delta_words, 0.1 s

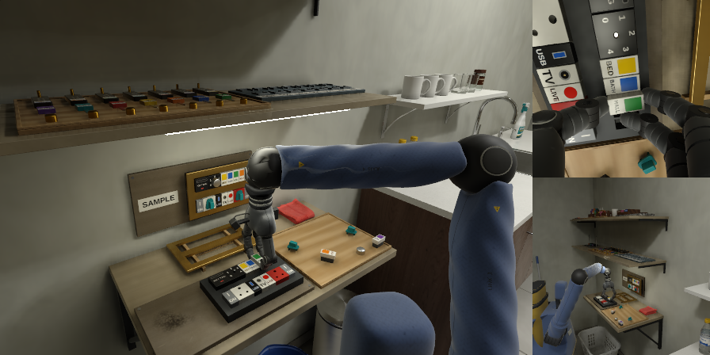R -4 541 735, 1 100 8, -43 -6 90, 24, tips 0 -24 175, 15 33 178, -15 10 172. Base. Camera 602, 1 38 93, 100 -2 0

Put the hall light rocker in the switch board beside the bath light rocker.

R down 9 away 1 tipaway 1 tipleft 1 close 15t500529488i500464488m500498501 B500500500
